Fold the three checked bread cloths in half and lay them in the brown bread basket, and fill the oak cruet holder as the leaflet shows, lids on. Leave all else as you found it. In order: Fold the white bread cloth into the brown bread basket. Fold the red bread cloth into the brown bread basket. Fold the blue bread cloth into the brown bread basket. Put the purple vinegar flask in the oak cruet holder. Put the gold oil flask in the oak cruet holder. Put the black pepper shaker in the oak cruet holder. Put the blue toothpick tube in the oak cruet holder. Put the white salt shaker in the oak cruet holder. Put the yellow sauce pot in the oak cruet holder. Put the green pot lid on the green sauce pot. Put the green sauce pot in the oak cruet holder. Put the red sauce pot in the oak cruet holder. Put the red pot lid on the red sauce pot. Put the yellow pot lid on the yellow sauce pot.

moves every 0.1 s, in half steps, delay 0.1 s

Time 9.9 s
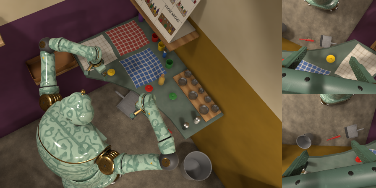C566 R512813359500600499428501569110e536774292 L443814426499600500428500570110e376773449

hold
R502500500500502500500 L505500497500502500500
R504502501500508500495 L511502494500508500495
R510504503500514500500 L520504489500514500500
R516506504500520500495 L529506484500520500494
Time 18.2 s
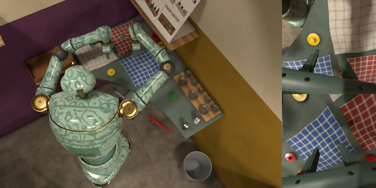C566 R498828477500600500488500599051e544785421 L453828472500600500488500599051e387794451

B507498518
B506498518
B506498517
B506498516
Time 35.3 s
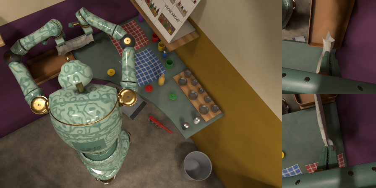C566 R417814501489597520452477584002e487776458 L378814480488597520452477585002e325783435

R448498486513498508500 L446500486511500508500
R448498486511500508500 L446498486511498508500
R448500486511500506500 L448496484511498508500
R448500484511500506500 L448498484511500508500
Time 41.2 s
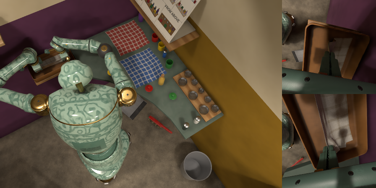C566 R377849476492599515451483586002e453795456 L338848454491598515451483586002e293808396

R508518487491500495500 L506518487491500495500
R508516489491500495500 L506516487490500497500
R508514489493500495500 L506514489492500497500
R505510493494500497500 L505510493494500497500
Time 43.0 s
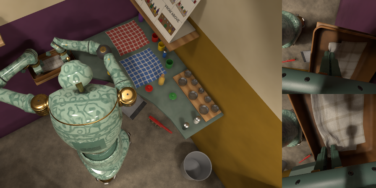C566 R379854472498600504451495587012e452798456 L340854450497600505451494587002e293809396

R498480502
R498476502
R497476506
R494482511498500500500
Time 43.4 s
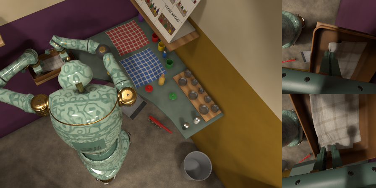C566 R378850473498600504451495587014e451796455 L341854450497600505451494587002e293809396

R492494515496500497497
R491500519496500497500
R491504521498500498500e474514484
R494504515498500500500e481516489
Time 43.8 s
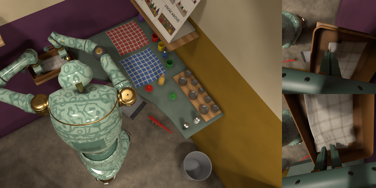C566 R377849477499600502451498587011e447795452 L340854450497600505451494587002e293809396

Re490516497
R500500502
hold
hold
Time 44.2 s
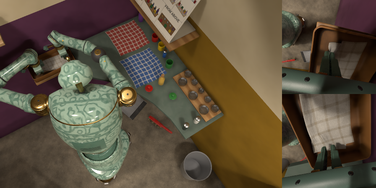C566 R376850478499600501451499587011e444798451 L341854451497600505451494587002e293809396

hold
R502500498
R500504498
R500510498
R500512498500500500503
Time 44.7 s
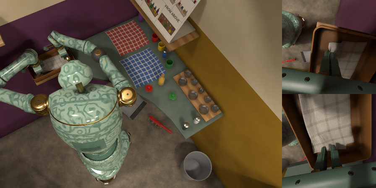C566 R376851478499600501451499587011e444798451 L341854451497600505451494587002e293809396

R500510498
R501510496498500498496
R499510496
R498510498500500500500
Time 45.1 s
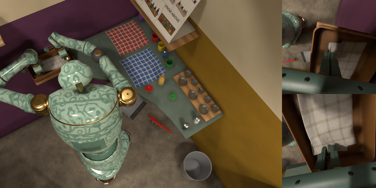C566 R376853478500600500451500587009e444800451 L341854450497600505451494587002e293809396

R500510498
R501510496
R500512498
R500512498
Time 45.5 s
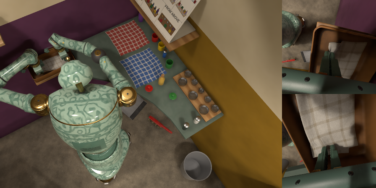C566 R376856477500600500451500587009e444801451 L341854451497600505451494587002e293809396

R500510498e500514502
R501510496500500500503e497516504
R501510496500500500503
R500510498500500500496
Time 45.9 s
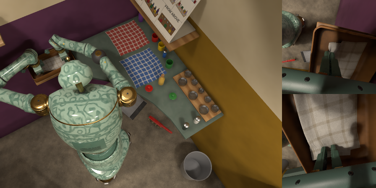C566 R376858477500600500451500587012e444804451 L341854450497600505451494587002e293809396

R500510498
hold
hold
hold
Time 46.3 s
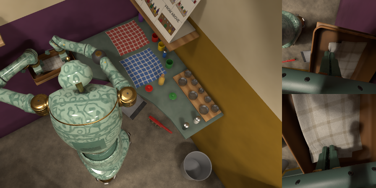C566 R375860477500600500451500587006e444805452 L341854450497600505451494587002e293809396

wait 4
R502500500
R502502500
R502502498
R503502494
R507502495
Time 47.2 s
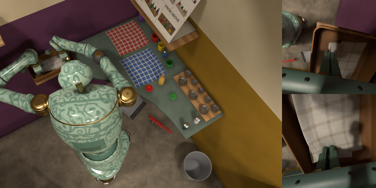C566 R376860476500600500451500587006e444805452 L340854450497600505451494587002e293809396

R507500493
R507500493
R507500493
R507500493
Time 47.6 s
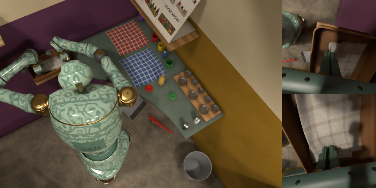C566 R377860475500600500451500587006e447805453 L341854450497600505451494587002e293809396

R507500493
R507500493
R507500495498500498500
R507500495
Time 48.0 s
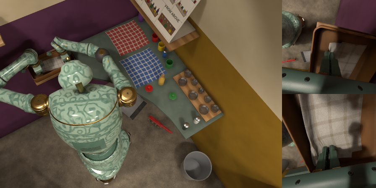C566 R378860474500600500451500587006e449805454 L341854450497600505451494587002e293809396

hold
hold
hold
hold
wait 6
